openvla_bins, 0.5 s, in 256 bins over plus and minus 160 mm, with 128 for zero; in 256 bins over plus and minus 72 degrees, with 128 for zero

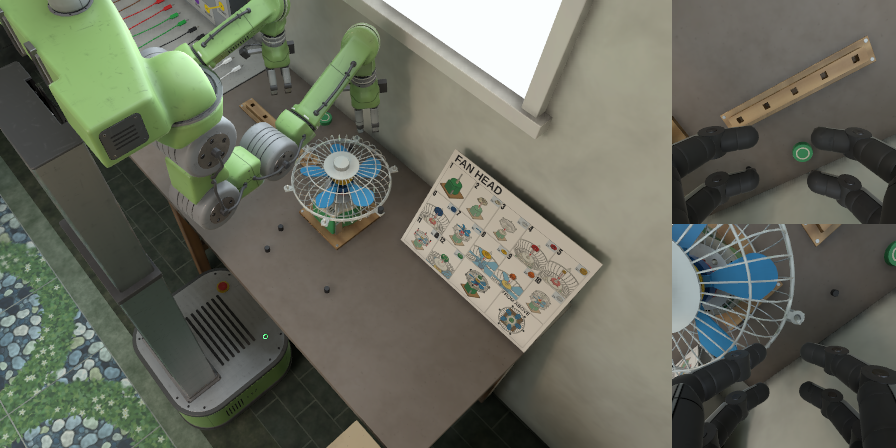R 78 -259 1464, 10 50 86, -5 -86 51, 26, tips 19 -21 147, 18 21 146, -18 21 147, -18 -21 146. L -155 -380 1576, 0 54 84, -20 -83 53, 36, tips 19 26 130, 18 -26 131, -18 -26 131, -18 26 131. Base. Camera 1350, 0 -54 -84

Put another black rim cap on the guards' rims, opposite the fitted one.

106 107 220 127 115 94 53 128 128 128 128 128 128 128 128 128 128 128 128 128 128 128 128 128 128 72 128 128 128 128 128 128 128 128 128 128 128 128 128 128 128
